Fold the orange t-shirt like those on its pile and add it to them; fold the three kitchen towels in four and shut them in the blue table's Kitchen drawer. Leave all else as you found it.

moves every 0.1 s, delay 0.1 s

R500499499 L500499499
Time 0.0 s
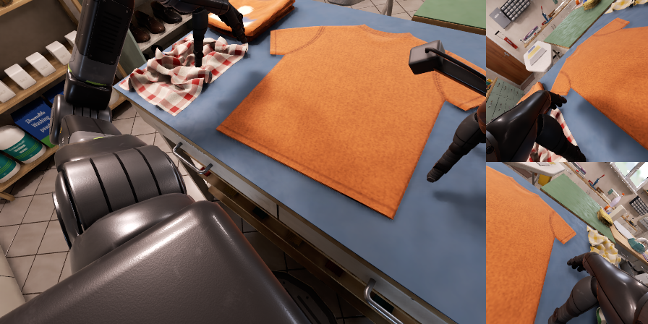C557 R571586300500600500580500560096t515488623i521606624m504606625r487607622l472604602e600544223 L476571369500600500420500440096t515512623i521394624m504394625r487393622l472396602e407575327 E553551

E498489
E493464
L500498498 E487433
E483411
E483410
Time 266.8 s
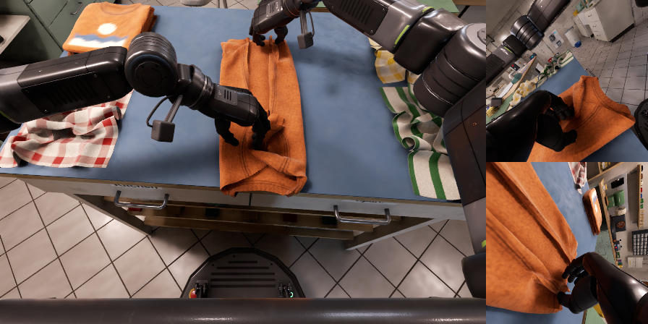C562 R517604399516587547402510514027t515526624i521568625m504568625r487568622l472570609e574555310 L499602315515599500401515500028t515475624i521431625m504431625r487431622l472429609e394562295 E500556

R489499499500499502500l500501500 L491499500500500503500t500501500i500499500m500499500r500499500l500499500
R488499499500499502500 L490499500
R487499499500499502500i500501500m500501500r500501500l500501500 L489499500501500502500t500501500i500499500e494494496
R488499498500499502500 L488499500500500502500
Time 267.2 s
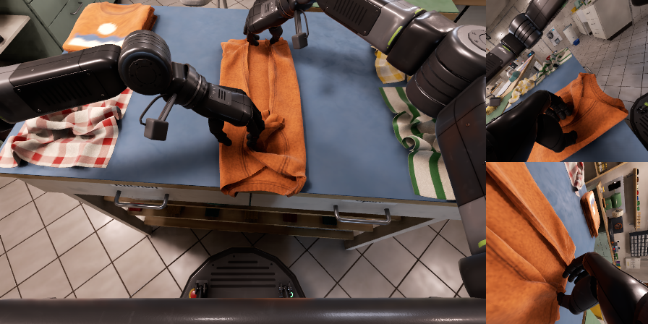C562 R512604399513587548401507512029t514525624i521569625m504569625r487569622l472571609e571556311 L496602316513599500401513499031t515476624i521430625m504430625r487429622l472428609e392561293 E500556

R489499498500499502500t501499500m500501500l500501500 L488499500500500503500t500501500i500499500m500499500r500499500l500499500
R490499498500499502500 L487500500t500501500
R491499498500499502500t500499500i500501500m500501500r500501500l500501500 L487499501500501502500t500501500
R493498497500499502500t500499500e497499500 L487499501500500502500t500501500
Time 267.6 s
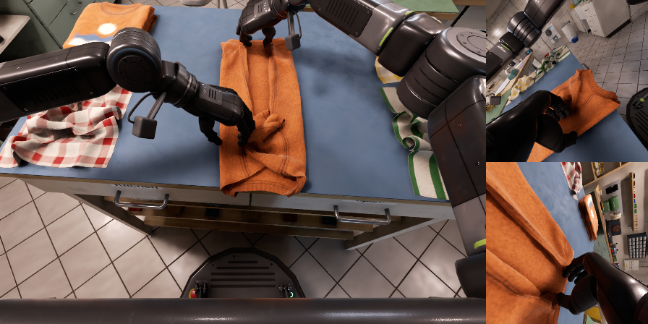C562 R508604399510587548401505511030t515524624i521570625m504570625r487570622l472572609e569557311 L490603316510600500400510500032t515477624i521429625m504429625r487429622l472427609e389560291 E500556

R496498496500499502500t500499500m500501500l500501500e500499500 L487499501500500503500t500502500i500499500m500499500r500499500l500498500
R499495496500500503500e504498499 L488496501500499503500
R502493495499501504500t500499500i500501500m500501500r500501500l500501500 L487492501500498503500i500498500m500498500r500498500
R504487495499502504500t500499500 L486486502500497503500r500499500
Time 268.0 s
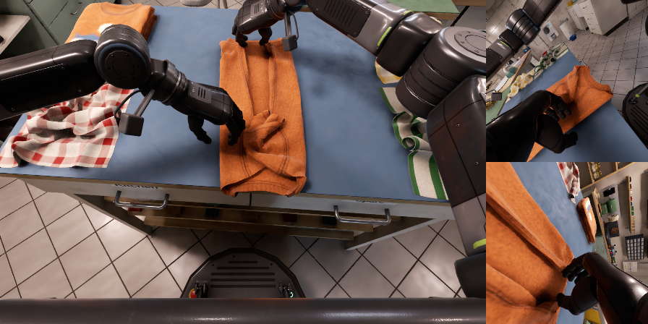C562 R506603398507588548401502511032t515523624i521570625m504571626r487571622l472573609e570556311 L485602317506600500400506499035t515478624i521428625m504428625r487428622l472425609e386558289 E500556

R506481493498502504500m500501500r500501500l500501500 L486482501500497503500t500502500r500499500l501499500
R508476493498502504500t500499500 L485476502500497503500m500499500r500499500
R510473492498502504500t500499500i500501500m500501500r500501500l500501500 L484473502500497502500i500499500m500499500r500498500l500498500
R511470492498502504500t500499500 L483470503500496503500m500499500
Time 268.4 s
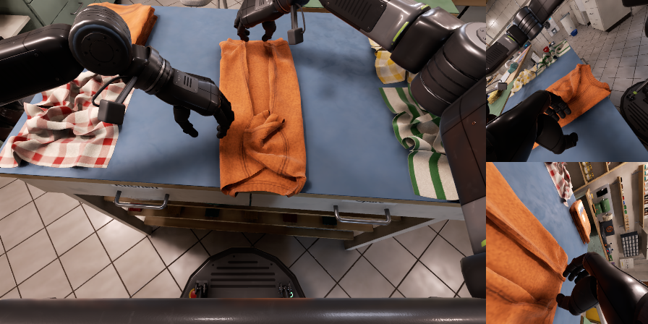C562 R508596396503589546401497513034t515522624i521571625m504572626r487572622l472574609e576553310 L479595318503600500400503495038t515480624i521427625m504427625r487426622l473424609e383554286 E500556

R511471492498502504500 L483472503500496503500
R508480495499502503500 L489480501
hold
R501499499
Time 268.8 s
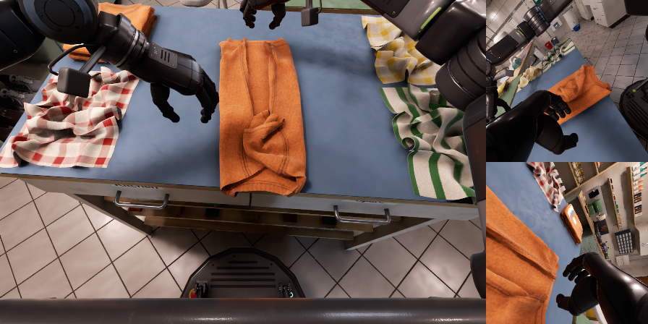C562 R512587394500590544402492516035t515522624i521572625m504572626r487573622l472574609e580551309 L473586319500600500400500491039t515480624i521426625m504426625r487425622l472423609e381550285 E500556

hold
hold
R515496494498502501500t500499500i500501500r500501500l500501500 L517499501501505502500i500499500e515495516
R529494491496505502500t500498500m500501500 L533499503501510504500t500501500m500499500e530493530
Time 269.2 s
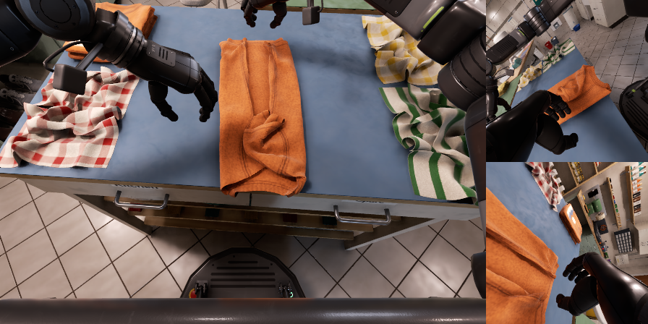C562 R512588394500590544402492516035t515522624i521572625m504572626r487573622l472575609e581551308 L473586319500600500400500491039t515480624i521426625m504426625r487425622l472423609e383550286 E500556

R541492489494507503500l500501500 L544500505501513505500e542493538
R542493489494507503500i500501500m500502500r500501500l500501500 L543501505501513505500l500499500
R540493488494507502500m500501500e527494487 L539502504502513505500
R537492488494507502500t500499500i500501500r500501500l500502500 L535501503502513505500t501501500i500499500r500499500
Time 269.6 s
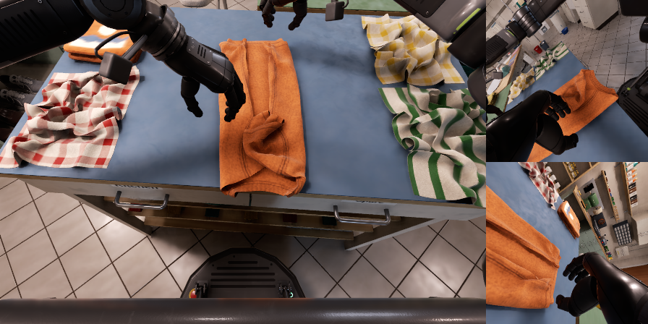C562 R526586390501593537404491525038t515520624i521573625m504574626r487574622l472576609e592549303 L488587322493600502401493508041t514481624i521425625m504425625r487425622l472423609e398548299 E500556

R536491489494507502500 L532502502502513505500
R535493490494507502500t500498500i500501500m500501499r500501500 L530503502501512505500m500499500
R532494491494507502500 L528503502501512505500t500501500
R529494492494507502500i500501500m500502500r500502500l500501500 L525503502501513505500l500499500
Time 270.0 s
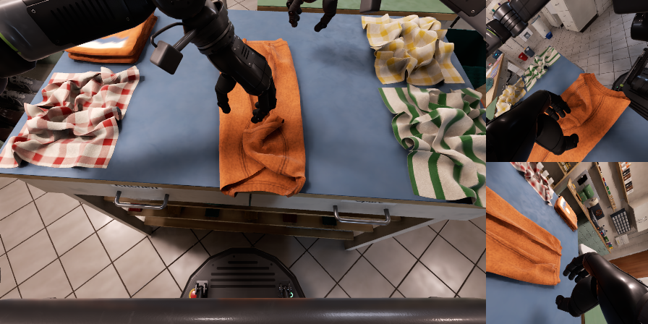C562 R540583386501595530407490535040t515519624i521574625m504574625r487575622l472577609e601548298 L501588323487599505404486525042t515482624i521424625m504424625r487424622l472422609e414547307 E500556

R525494493494507502500i500501500 L522504502502513505500
R520495494494507502500t500499500i500501500l500501500 L519504502502513504500r500499500
R514496495494507502500i500501500 L516505501502513504500
R508497497494507502500 L513506501501512504500e525497505
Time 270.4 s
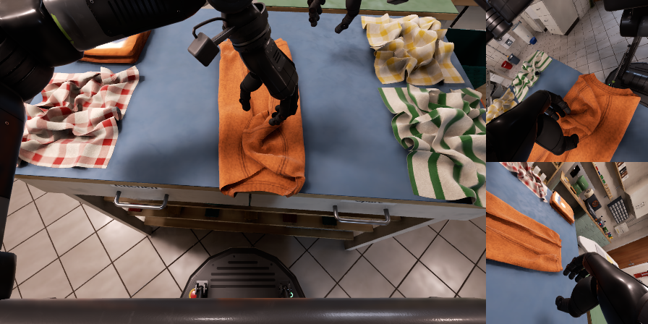C562 R550582383501598522411491545043t514518624i521576625m504576625r487576622l472578609e605548295 L509590324482598510411479541043t515482624i521424625m504424625r487423622l472421609e426547311 E500556

L511510501501507503500
R500498499 L509514501
R499498498500500500500 L507520500
L505523500500500500500
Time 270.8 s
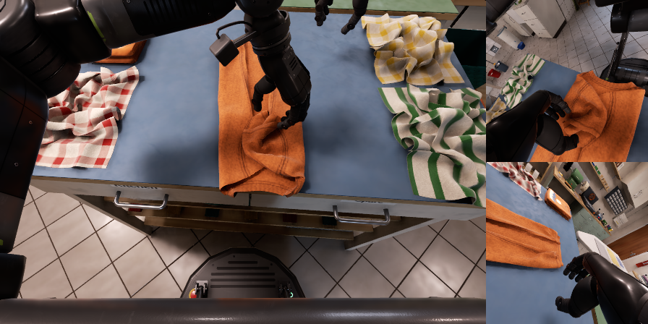C562 R551582383500598517414491549043t514518624i521576625m504576625r487577622l472578609e605547295 L514595325479597513416476548043t515482624i521424625m504424625r487423622l472421609e431548312 E500556

L504521501
R499499499 L503516501
L500508502
L496502503
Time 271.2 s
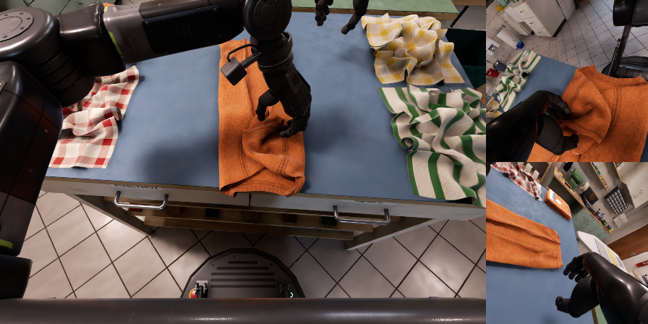C562 R551581382500598517414491549043t514518624i521576625m504576625r487577622l472578609e605547295 L516602326479597512416476548043t515482624i521424625m504424625r487423622l472421609e433552312 E500556

L491499505
L488499506
L485499507
L484499508
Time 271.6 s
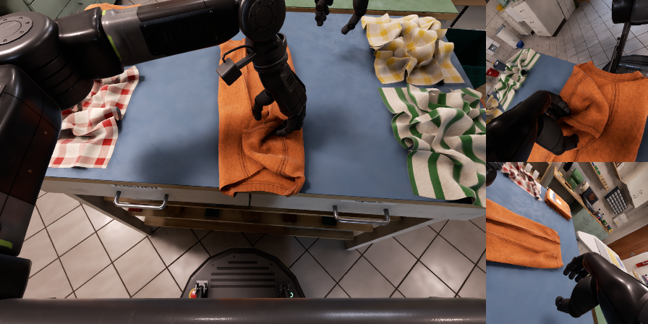C562 R551581383500598517414491549043t514518624i521576625m504576625r487577622l472578609e605547295 L513603328479597513416476548043t515482624i521424625m504424625r487423622l472421609e430553312 E500556

L483499508
L484499508
L485498507e492497499
Re499496501 L485499507
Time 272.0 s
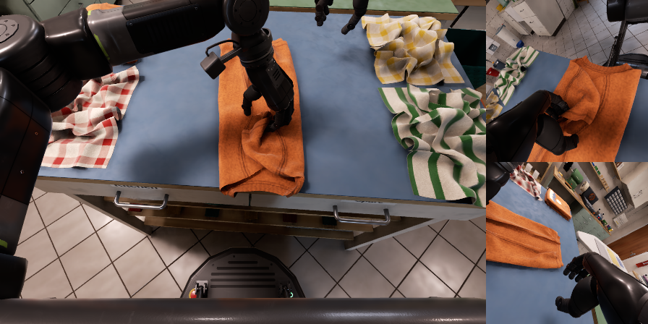C562 R551582383500598517414491549043t514518624i521576625m504576625r487577622l472578609e605547295 L507603332479597513416476548043t515482624i521424625m504424625r487423622l472421609e426553311 E500556

L486499507
L486499508
L486499508
L486499508
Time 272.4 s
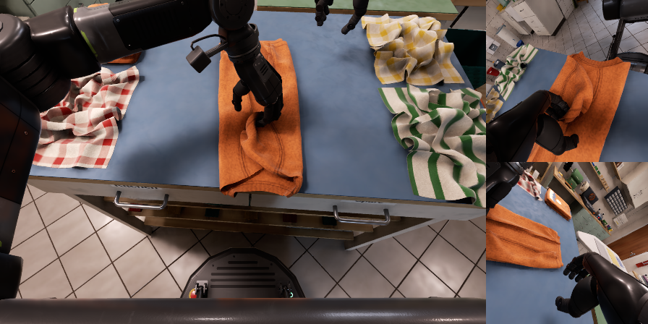C562 R551582383500598517414491549043t514518624i521576625m504576625r487577622l472578609e605546295 L502603335479597513416476548043t515482624i521424625m504424625r487423622l472421609e423552310 E500556

L485499508
L485499508
L485499507
L485499506
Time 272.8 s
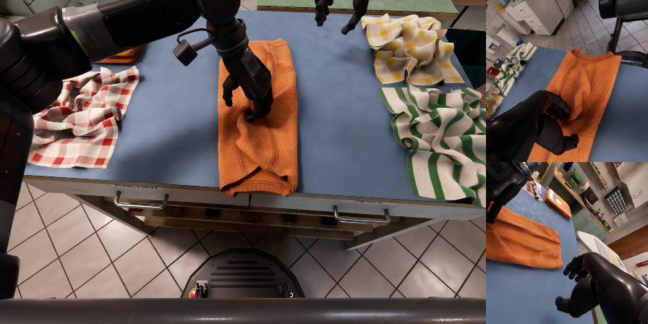C562 R551582383500598517414491549043t514518624i521576625m504576625r487577622l472578609e605546295 L496603338479597513416476548043t515482624i521424625m504424625r487423622l472421609e420553309 E500556

L485499506
L485498505500499500500
L483495504500494498500
L480490501499489496500
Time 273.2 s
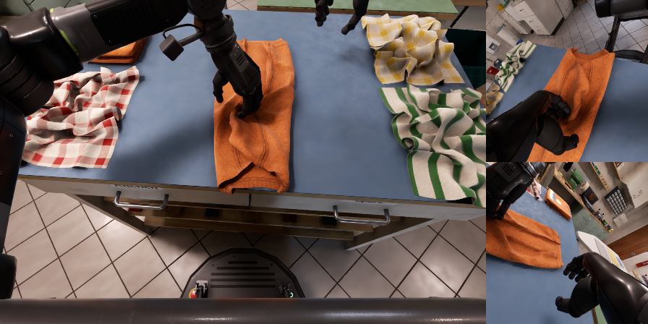C562 R551582383500598517414491549043t514518624i521576625m504576625r487577622l472578609e605546295 L491603341479597512415476547043t515482624i521424625m504424625r487423622l472421609e416553308 E500556

L477483498498485495500e471494489
L476477495498484495500
L477473493499484495500
L479473491499484495500
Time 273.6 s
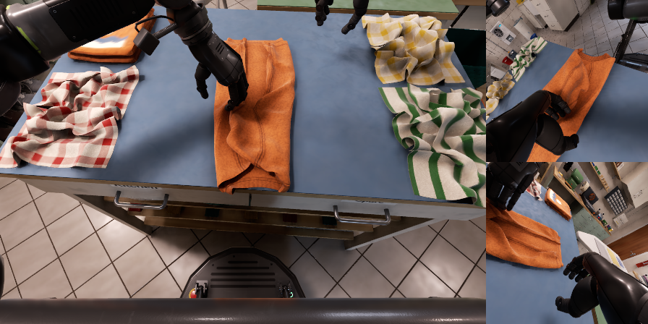C562 R551581382500598517414491549043t514518624i521576625m504576625r487577622l472578609e605546295 L482596340484598507406482530043t515482624i521424625m504424625r487423622l472421609e404550303 E500556

L482477489498484495500
L485481487498483495500t500501500i500499500m500499500l500499500
L489487484499483496500
L492491483500483497500r500499500
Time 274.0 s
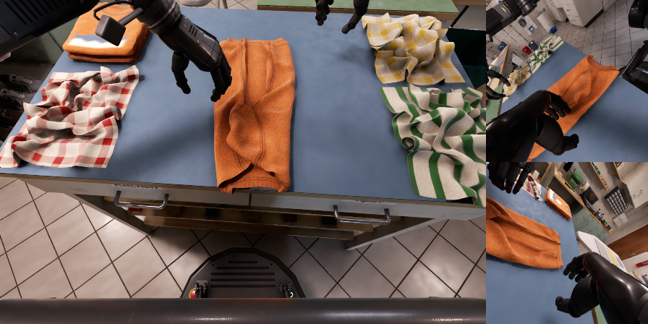C562 R551581382500598517414491549043t514518624i521576625m504576625r487577622l472578609e605546295 L476588336489599502401489509044t515483624i521424625m504423625r487423622l472421610e393548296 E500556

L494493481500484497500t500501500
L494494479500484497500t500501500i500499500m500499500l500499500e480493482
L494495477501483498500
L494495476501483498500t500501500i500499500r500499500l500499500
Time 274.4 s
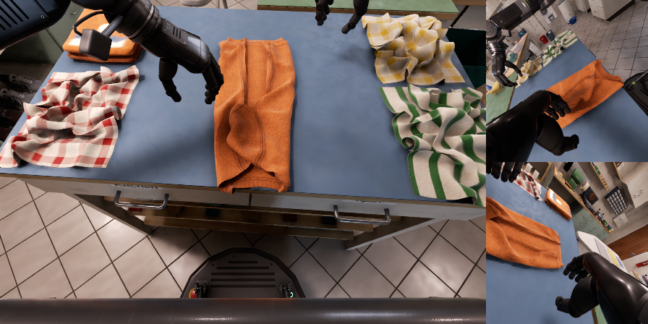C562 R551581382500598517414491549043t514518624i521576625m504576625r487577622l472578609e605546295 L474585328493600500401493486046t515483624i521423625m504422626r487422622l472420610e385546289 E500556

L494496474501483497500t500501500
L493496472500483497500t500502500i500499500m500499500r500499500l500499500
L493496470500483498500t500501500
L494497469500483498500t500501500i500498500m500499500r500499500l500499500
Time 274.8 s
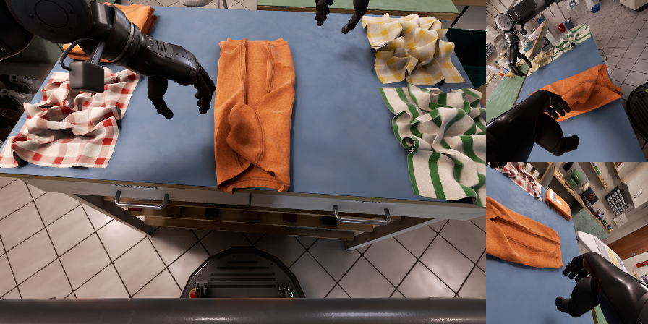C562 R551581383500598517414491549043t514518624i521576625m504576625r487577622l472578609e605546295 L471584318496600500407496464048t515485624i521422625m504422626r487421622l472419610e378545281 E500556

L495498468501483497500t500501500
L496498469501484497500
L497498479500489498500
hold
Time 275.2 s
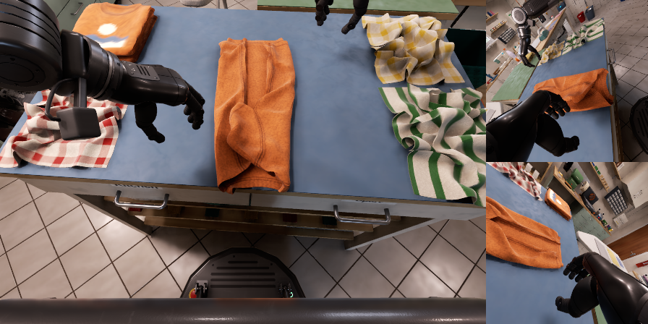C562 R551581383500598517414491549043t514518624i521576625m504576625r487577622l472578609e605546295 L470583307500600501417500444050t515486624i522420625m504421626r487421622l472419610e373544274 E500556

L500500498
hold
hold
hold
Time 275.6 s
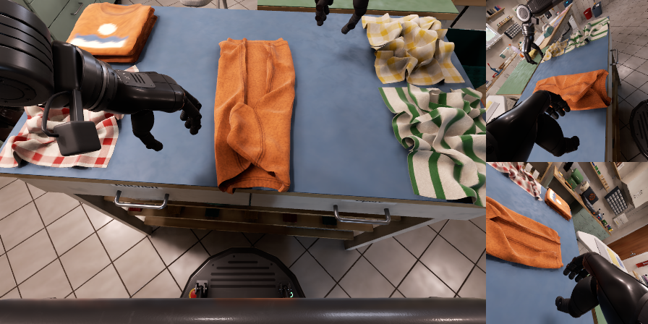C562 R551581383500598517414491549043t514518624i521576625m504576625r487577622l472578609e605546295 L470584306500600500418500442050t515486624i522420625m504421626r487421622l472419610e373544274 E500556

hold
R500498499
R500498499 L499499499
hold
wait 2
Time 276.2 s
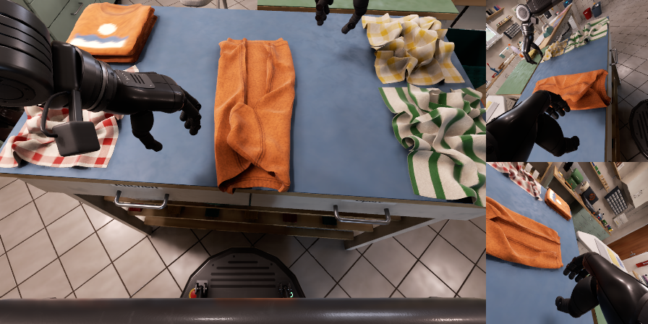C562 R551581383500598517414491549043t514518624i521576625m504576625r487577622l472578609e605546295 L469583306500600500418500443050t515486624i522420625m504421626r487421622l472419610e373544274 E500556

B496499500
B484497499
B468494499
B454491498
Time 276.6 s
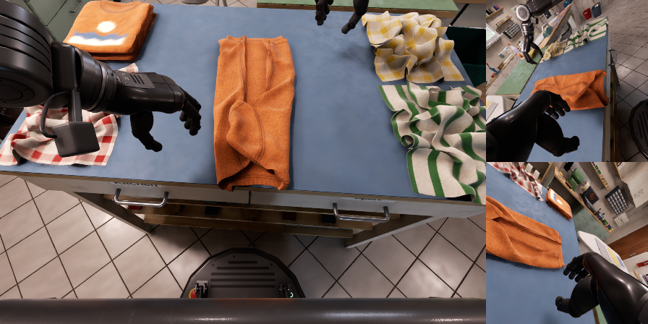C563 R551582381500599517413492549043t514518624i521576625m504576625r487577622l472578609e606546292 L469584304500600499418500443050t515486624i522420625m504421626r487421622l472419610e373544271 E500556

B446490498
B447490498
B456492499
B472495499
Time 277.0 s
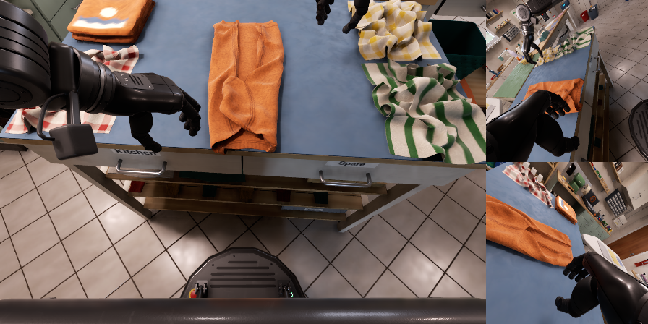C562 R551580383500598518414491549043t514518624i521576625m504576625r487577622l472578609e605546297 L469583306500600501418500443050t515486624i522420625m504421626r487421622l472419610e373545276 E500556

hold
hold
hold
hold
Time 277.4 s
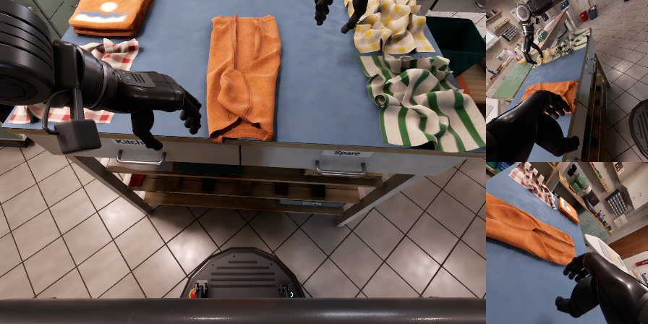C562 R551582383500599517414491549043t514518624i521576625m504576625r487577622l472578609e605546295 L469584306500600500418500442050t515486624i522420625m504421626r487421622l472419610e373544273 E500556

hold
hold
R500498498
hold
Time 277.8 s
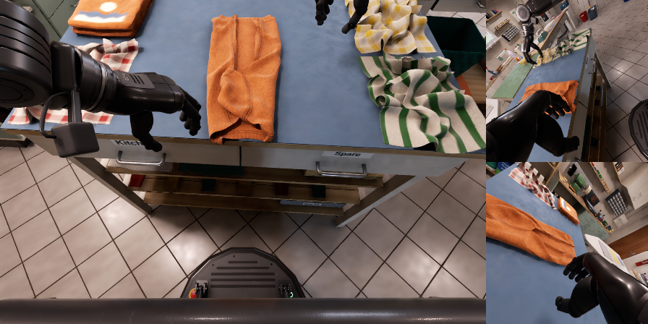C562 R551581383500598518414491549043t514518624i521576625m504576625r487577622l472578609e605546295 L469583306500600500418500443050t515486624i522420625m504421626r487421622l472419610e373544274 E500556

hold
hold
hold
R486499483499496500500i500501500m500501500r500501500l500501500
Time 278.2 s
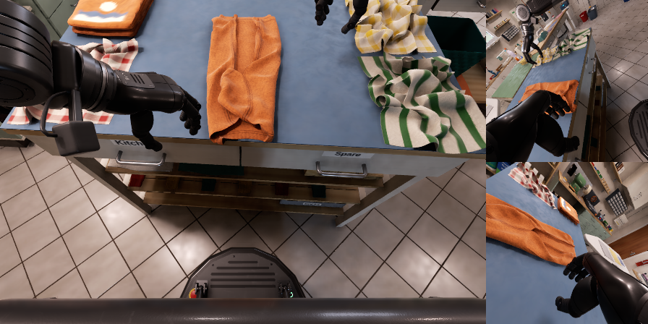C562 R551581383500598517414491549043t514518624i521576625m504576625r487577622l472578609e605546295 L469584306500600500418500443050t515486624i522420625m504421626r487421622l472419610e373544274 E500556

R471500469498492499500t501499500
R462502460497490499500
R464503462496490498500m500501500l500501500
R466504464496489499500t500499500
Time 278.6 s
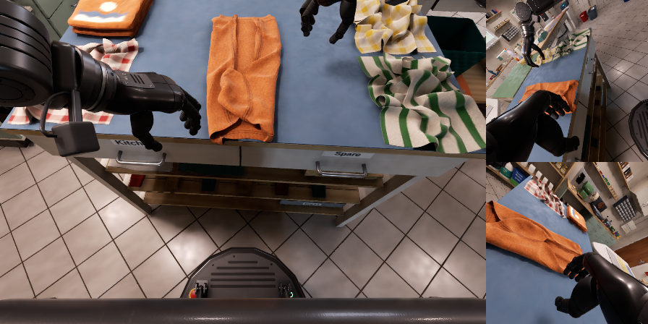C562 R539582370500599514408494540045t515517624i521577625m504577625r487577622l472579609e607546294 L469583306500600500418500443050t515486624i522420625m504421626r487421622l472419610e373544274 E500556

R468504467496489499500i500501500r500501500e496498503
R471504469496490499500e495498504
R473504472496490499500t500499500m500501500l501501500e494498505
R476506474496489499500
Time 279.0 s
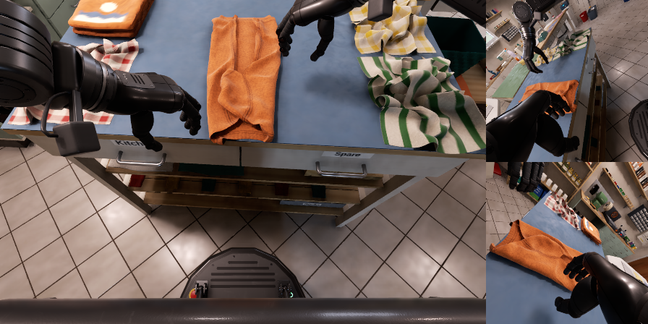C562 R527584358500600509404498526046t515516624i521578625m504578625r487578622l472580609e605546295 L469584306500600500418500443050t515486624i522420625m504421626r487421622l472419610e373544274 E500556

R480505478496490499500l500501500
R483506480497491499500
R484507482497493500500
R485509483498495500500
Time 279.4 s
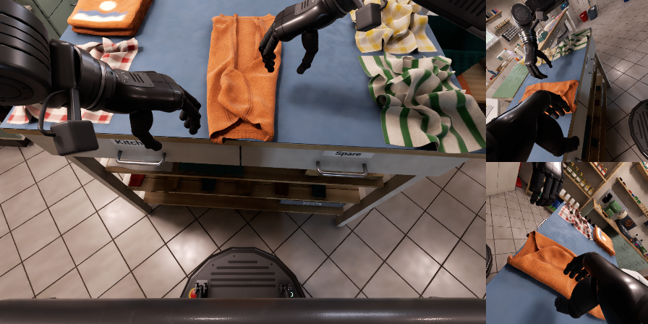C562 R520587350500600504401500514047t515516624i521578625m504578625r487578622l472581609e603547297 L469583306500600500418500443050t515486624i522420625m504421626r487421622l472419610e373544274 E500556

R486510484498495500500
R488511485498495500500
R490511487498495500500
R493511490498495500500
